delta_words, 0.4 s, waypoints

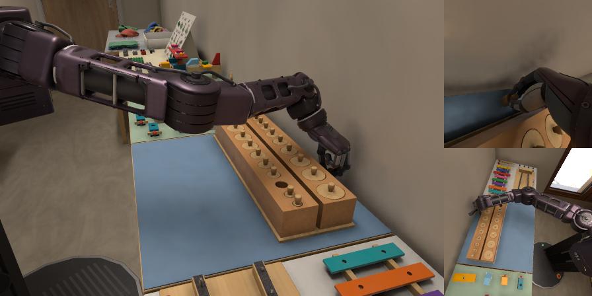R 247 381 639, -1 100 0, 87 0 -48, 9, tips 12 28 105, 20 49 106, 6 50 105, -8 34 55, -18 33 50. Base. Camera 423, 0 45 89, 100 1 0

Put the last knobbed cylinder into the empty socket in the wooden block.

R right 0 close 9t501504499i499495499m500495500r500500500l500500500 B500500500
